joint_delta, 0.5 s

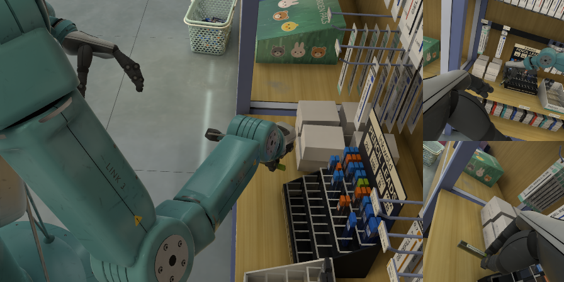R joints 25 24 -21 90 14 -42 14, 579 -234 496, 12 3 -99, 98 16 13, 0, tips 14 35 126, 16 52 126, 6 44 68. L joints 11 38 -31 119 68 -38 20, 381 47 620, -30 -77 -57, -94 35 3, 96, tips 15 12 123, 21 -106 124, 4 -106 125. Torso joints 105. Camera 72 -603 1182, 47 52 -71, 75 -66 0

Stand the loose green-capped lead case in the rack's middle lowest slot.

R485498500526447491501500t501509497i500496499m500500500
